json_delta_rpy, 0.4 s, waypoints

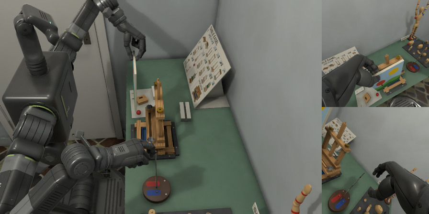R 371 -313 311, 38 18 -91, 82 38 42, 46, tips 15 16 124, 24 77 125, 6 77 125, -10 40 66, -21 39 59. L 351 85 421, -7 -35 -93, -100 5 6, 3, tips 15 -37 125, 23 -56 125, 5 -54 125, -10 -43 56, -22 -42 51. Base. Camera 409 -800 1021, 3 71 -71, 100 -5 0

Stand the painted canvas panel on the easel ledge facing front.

{"right": {"position": {"x": -0.1, "y": -0.1, "z": 0.0}, "index": {"index_x": 0.0, "index_y": 0.1, "index_z": 0.0}, "middle": {"middle_x": 0.0, "middle_y": 0.1, "middle_z": 0.0}, "ring": {"ring_x": 0.0, "ring_y": 0.0, "ring_z": 0.1}, "little": {"little_x": 0.2, "little_y": 0.1, "little_z": 0.0}}, "left": {"position": {"x": 48.8, "y": -37.7, "z": -71.8}, "rotation": {"roll": -2.1, "pitch": -3.9, "yaw": -1.7}, "grip": 0.00, "thumb": {"thumb_x": -0.4, "thumb_y": -21.0, "thumb_z": -8.0}, "index": {"index_x": -1.6, "index_y": 9.9, "index_z": -3.9}, "middle": {"middle_x": -0.3, "middle_y": 11.6, "middle_z": -5.9}, "ring": {"ring_x": -0.4, "ring_y": 0.5, "ring_z": -0.2}, "little": {"little_x": 0.6, "little_y": 0.4, "little_z": -0.1}}, "base": {"forward": 0.1, "left": 0.1, "turn_left": 0.0}}
